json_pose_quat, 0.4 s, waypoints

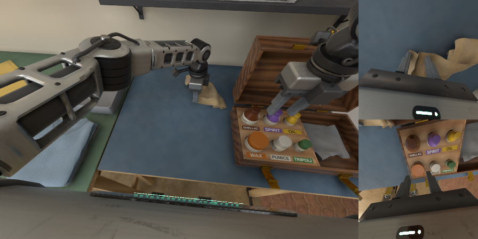R 335 -233 204, 0 0 -100, 4 -100 0, 41. L 534 -34 15, -1 -7 -100, 99 -13 0, 36. Base. Head 5 58. Camera 109 6 485, 53 5 -85, 9 -100 0
{"right": {"position": [0.335, -0.233, 0.204], "rotation": [0.001, -1.000, -0.022, -0.001], "gripper": 0.041}, "left": {"position": [0.534, -0.034, 0.015], "rotation": [0.021, 0.751, 0.659, -0.026], "gripper": 0.036}, "base": [0.000, 0.000, 0.000], "head": [0.087, 1.011]}

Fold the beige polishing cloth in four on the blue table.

{"left": {"position": [0.534, -0.034, 0.013], "rotation": [0.022, 0.751, 0.660, -0.025], "gripper": 0.033}}
